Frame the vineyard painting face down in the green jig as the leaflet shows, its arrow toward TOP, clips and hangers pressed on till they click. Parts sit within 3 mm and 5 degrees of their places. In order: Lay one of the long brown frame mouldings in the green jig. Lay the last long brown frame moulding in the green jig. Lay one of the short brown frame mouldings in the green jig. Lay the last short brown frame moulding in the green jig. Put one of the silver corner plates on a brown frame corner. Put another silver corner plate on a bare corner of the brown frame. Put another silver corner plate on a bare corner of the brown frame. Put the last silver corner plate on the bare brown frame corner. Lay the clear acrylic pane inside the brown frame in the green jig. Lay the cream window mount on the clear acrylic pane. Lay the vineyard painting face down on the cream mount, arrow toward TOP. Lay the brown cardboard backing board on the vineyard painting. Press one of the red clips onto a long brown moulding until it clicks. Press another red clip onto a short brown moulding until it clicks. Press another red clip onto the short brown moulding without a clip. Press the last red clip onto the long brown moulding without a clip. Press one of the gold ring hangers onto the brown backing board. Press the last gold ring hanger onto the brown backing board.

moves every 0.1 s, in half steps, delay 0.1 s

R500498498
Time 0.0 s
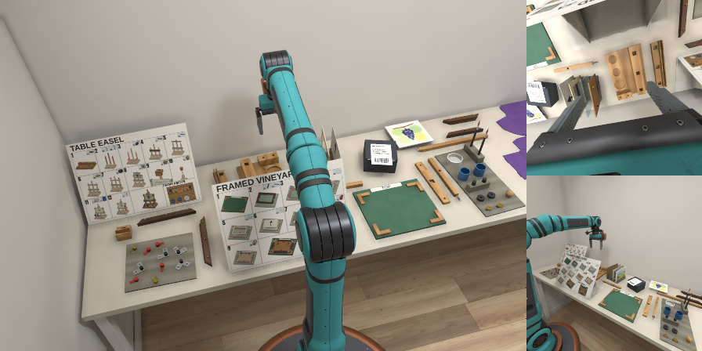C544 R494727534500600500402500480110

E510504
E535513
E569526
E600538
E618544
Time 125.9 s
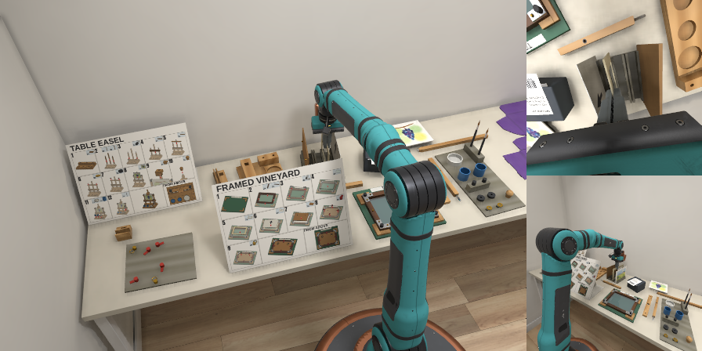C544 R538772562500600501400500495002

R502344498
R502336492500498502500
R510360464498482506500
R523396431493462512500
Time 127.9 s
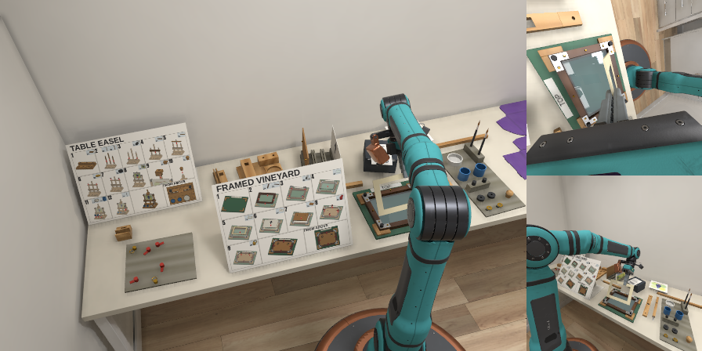C544 R599768513516583447514445418002

hold
hold
hold
hold
R499508498
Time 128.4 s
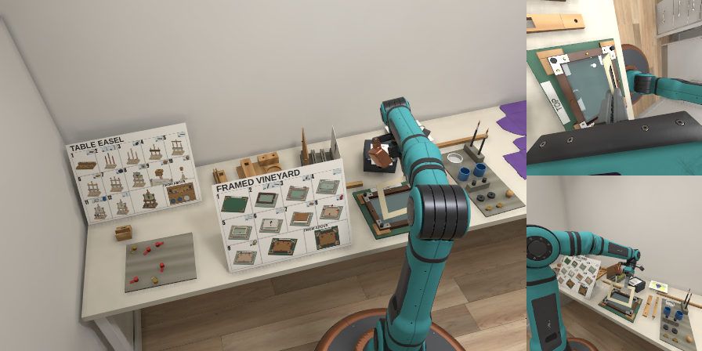C544 R601771512519582446518443420002

R499516496
R499524496
R499524496
R495518495
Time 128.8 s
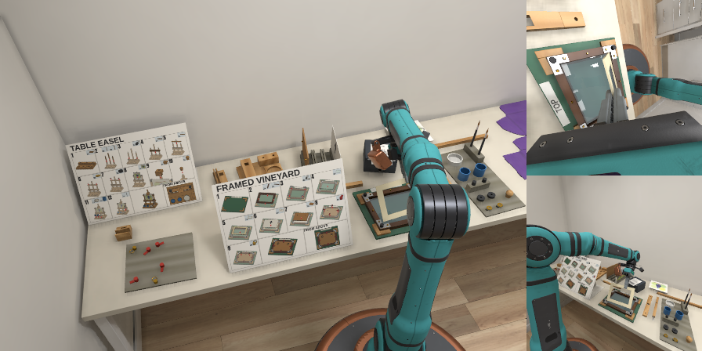C544 R601774512519582445518442420002

R493510494502502502500
R500510492501506506500
R510514490499508512500
R515516487497508512500
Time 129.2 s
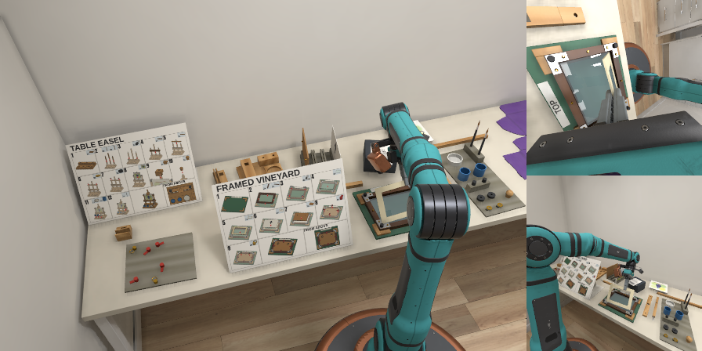C544 R601776511518582446518443420002

R513510489
R509506490
R504504493
hold
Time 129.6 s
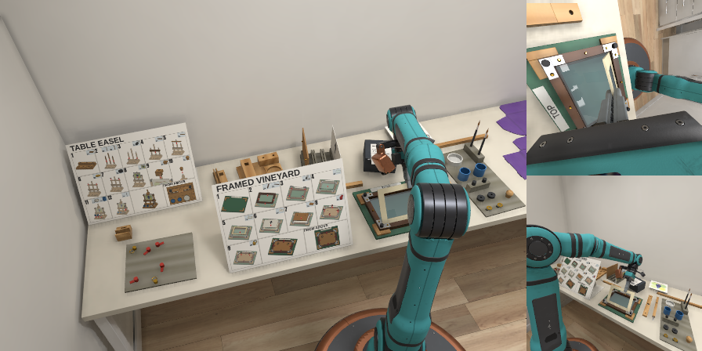C544 R603778510512582444518443420002

hold
hold
R498500498500500500524
hold
hold
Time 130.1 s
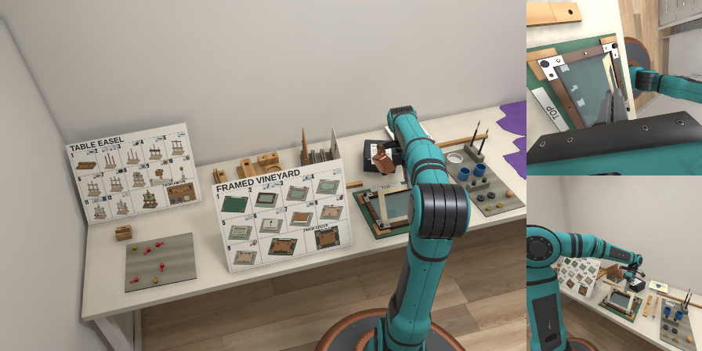C544 R603778510512582444518443420007

R500498498
R499502506
R496508519
R492522533504500501500
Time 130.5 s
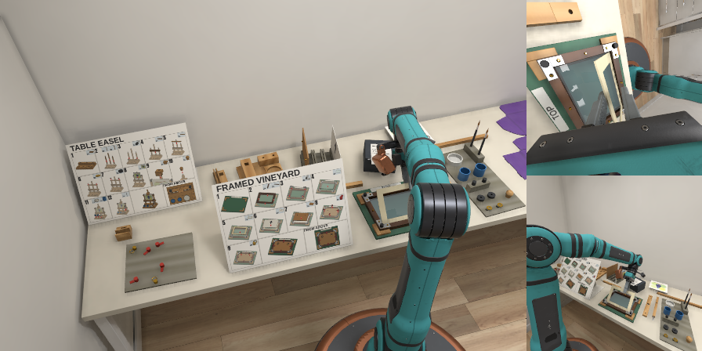C544 R603779510512582444518443420026

R490538543508500502500
R490552543512500503500
R490562537514500503500
R491564529516500504500
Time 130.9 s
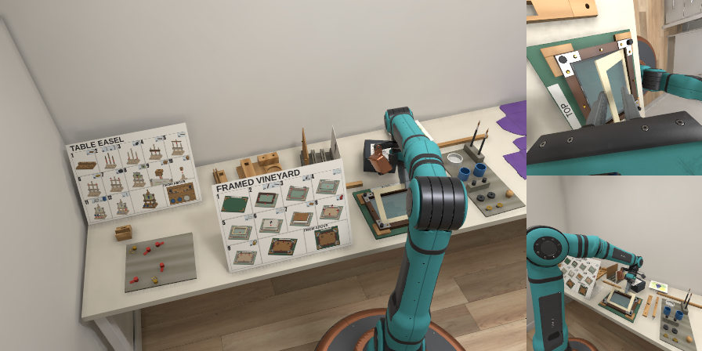C544 R602785517511584447519446418026

R494562519516500504500
R496546516514500503500
R497528514
R497512514
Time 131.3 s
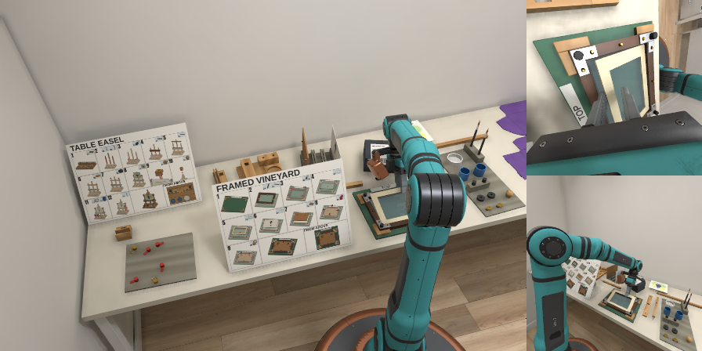C544 R601794520510588453520452414026

R494502515
R495498511
hold
hold
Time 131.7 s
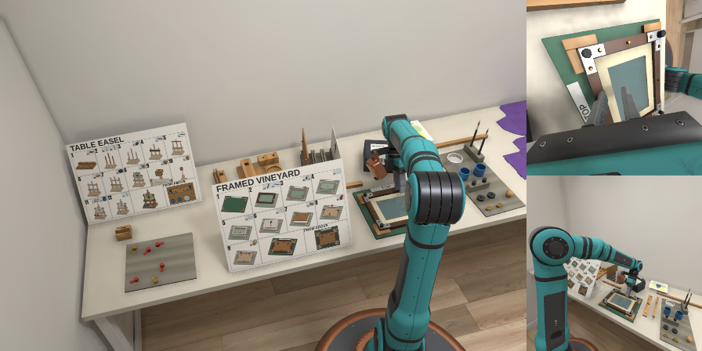C544 R600795523509589454520454414026

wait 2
R498478502
R494456507500504498503
R475432521505520495500
R452420538510542492500
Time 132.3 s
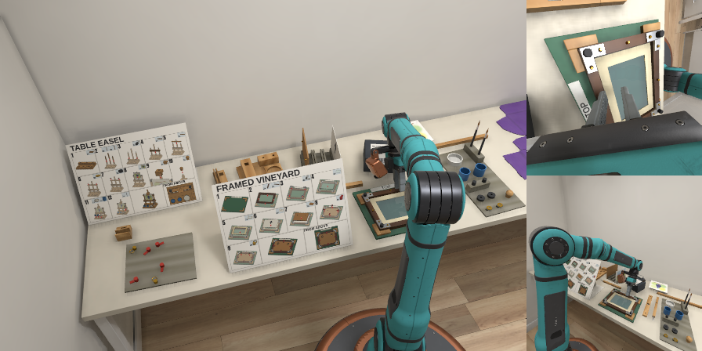C544 R600793523509589454519453414026

R426424553516564489500
R411436561520578486503
R404446565521586485503
R401452569521590484496
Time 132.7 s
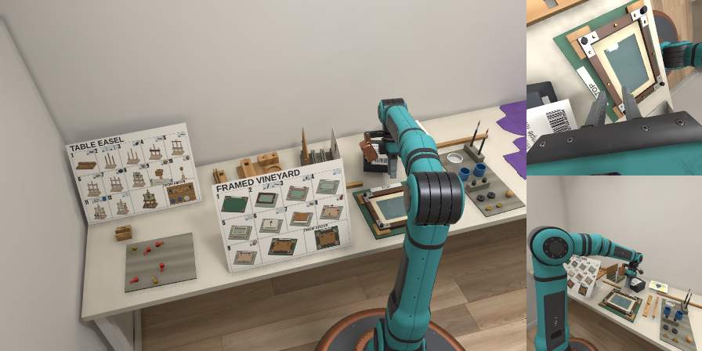C544 R591782531502591459492459409029

R402454570521592483500
R402454571524592483500
R403454569523592484500
R402454569523592484500
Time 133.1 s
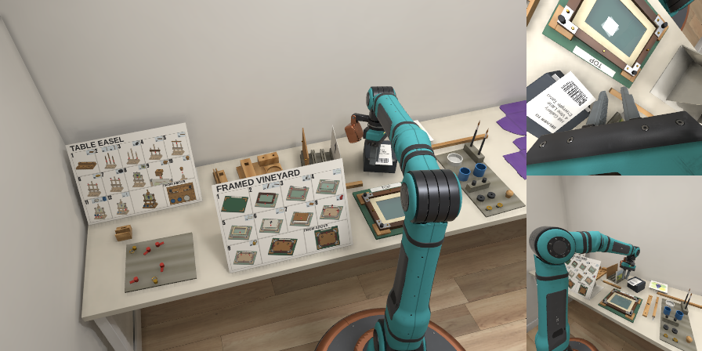C544 R576775542494595471446472420025

R404454570524592485500
R406456572525592484500
R409456568523590484500
R414462563524584485500
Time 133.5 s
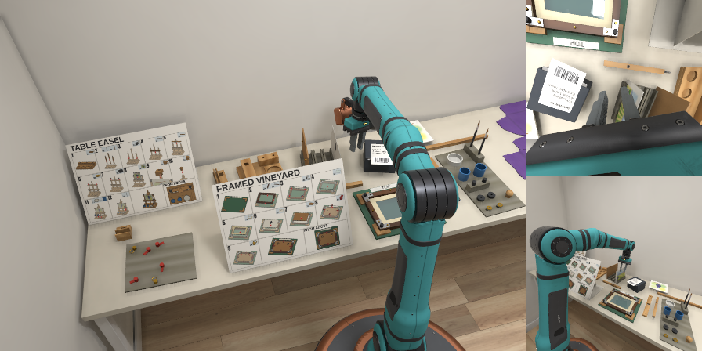C544 R563769551493598484415485449025

R431484551518566487500
R452504535515546491500
R475514520507526495500
R489510507504512498500
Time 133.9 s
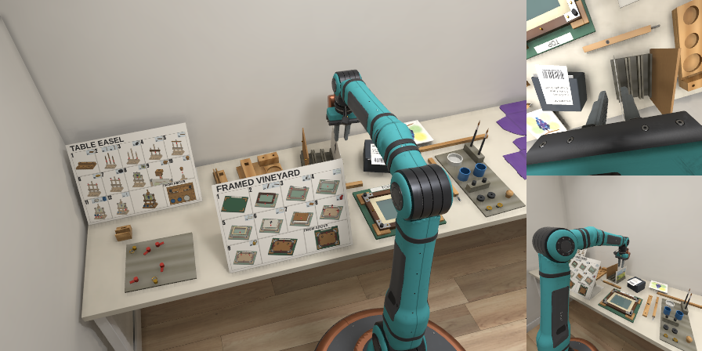C544 R549764562498600498400497490025

hold
hold
hold
hold
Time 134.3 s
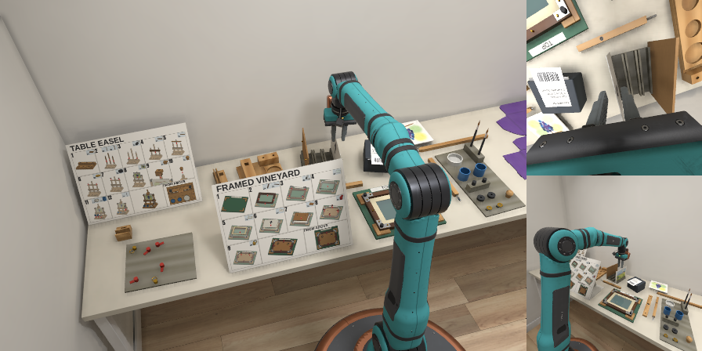C544 R548766563498600500400498496025

R500516498
R500536498
R498552498
R498554496502500500500
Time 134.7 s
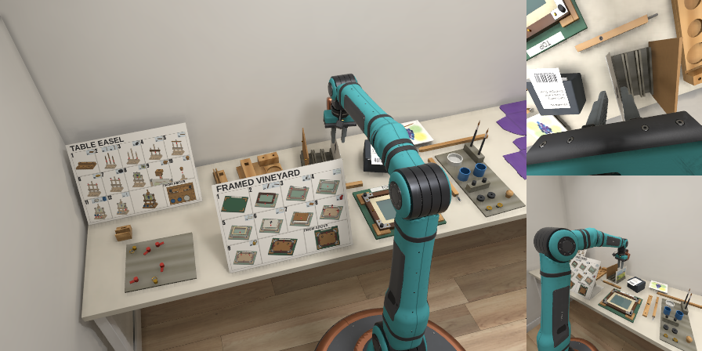C544 R548769563498600500400498496025

R498538496
R500520496
hold
hold
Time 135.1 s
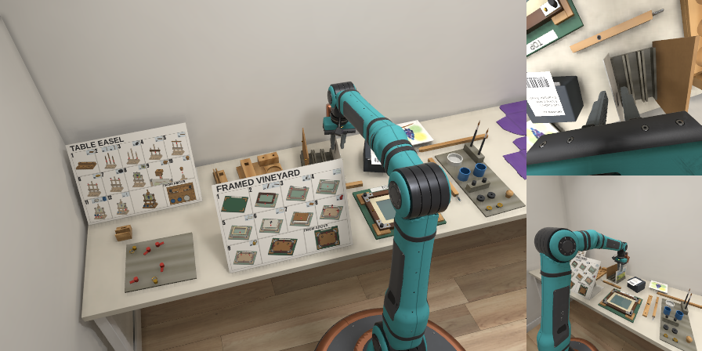C544 R548775563498600501400498496025

R500498498500500500476
hold
R500498498
hold
